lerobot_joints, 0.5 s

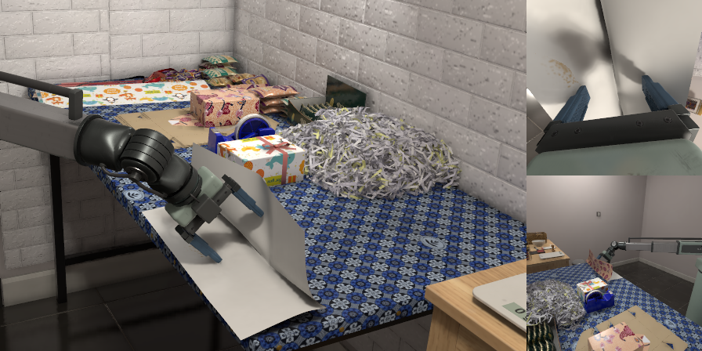R joints 96 86 171 195 38 -59 30, 62 -973 50, 47 -52 -71, 48 -52 70, 94. Camera -983 -1288 597, 90 23 -37, 27 -96 6
{"j1.pos": 96.0, "j2.pos": 86.4, "j3.pos": 171.1, "j4.pos": 195.5, "j5.pos": 37.5, "j6.pos": -59.5, "j7.pos": 29.6, "grip.pos": 100}

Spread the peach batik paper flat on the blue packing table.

{"j1.pos": 92.1, "j2.pos": 88.4, "j3.pos": 199.8, "j4.pos": 223.9, "j5.pos": 16.5, "j6.pos": -72.7, "j7.pos": 42.6, "grip.pos": 100}
